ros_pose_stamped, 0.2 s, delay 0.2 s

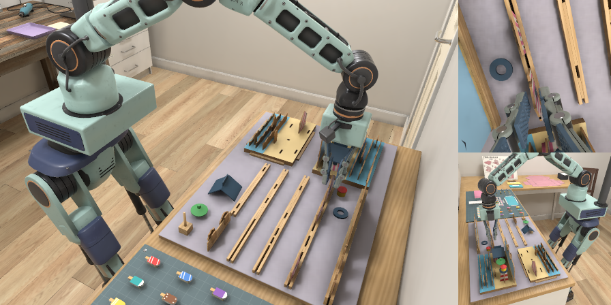R 633 151 83, 0 0 -100, -100 0 0, 16. Base. Camera 718 -564 662, -37 71 -60, 88 47 1
pose: {position: {x: 0.6334, y: 0.1508, z: 0.0829}, orientation: {x: 0.708, y: -0.706, z: 0.000, w: 0.002}}
gripper: {position: 0.0160}
base: {forward: 0.0000, left: 0.0000, turn_left: 0.000}

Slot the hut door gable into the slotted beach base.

pose: {position: {x: 0.6336, y: 0.1515, z: 0.0826}, orientation: {x: 0.708, y: -0.706, z: 0.001, w: 0.000}}
gripper: {position: 0.0012}
